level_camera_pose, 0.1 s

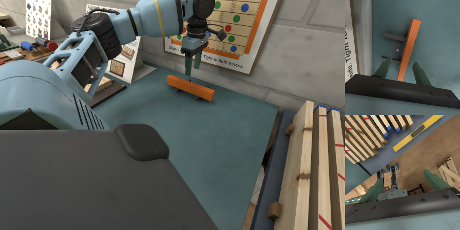R 307 83 -248, 0 100 0, 54 0 -84, 110. L 79 279 552, -1 100 0, -58 0 -82, 57. Base. Head 57 44. Camera 1241, 0 69 72, 100 0 0
R577521188500600500554500416110 L520570388499600500442500418057 B500500500 E500500

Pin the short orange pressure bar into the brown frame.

L519571388500600500442500418057
